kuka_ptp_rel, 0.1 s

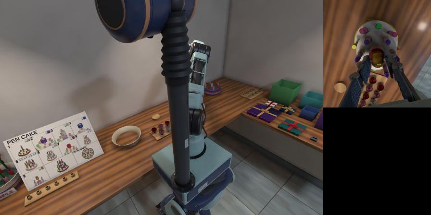R joints 56 54 25 54 -23 76 20, 486 -469 227, -2 -4 -100, -82 -57 3, 36. Torso joints 377. Base. Camera -355 355 773, 72 -44 -53, -57 -81 -11

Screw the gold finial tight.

PTP_REL {A1 0.65, A2 0.35, A3 1.65, A4 -0.15, A5 -1.43, A6 0.45, A7 -10.88}
